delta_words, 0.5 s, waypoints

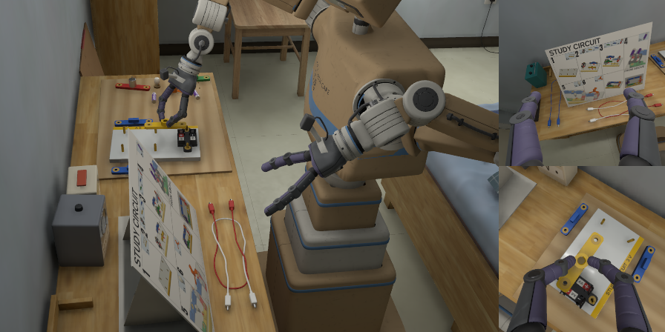R -179 898 1377, -38 87 -30, -64 -2 77, 16, tips 0 -17 145, 0 16 146. L 76 689 848, -81 58 -8, -1 12 99, 126, tips 0 75 146, 0 -74 147. Base. Camera 1016, 3 60 80, 100 -5 0

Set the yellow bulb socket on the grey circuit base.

R left 79 down 24 away 68 tipaway 2 cw 2 tipleft 1 close 15t500521490i500469483 L right 0 tipaway 0 B500500500
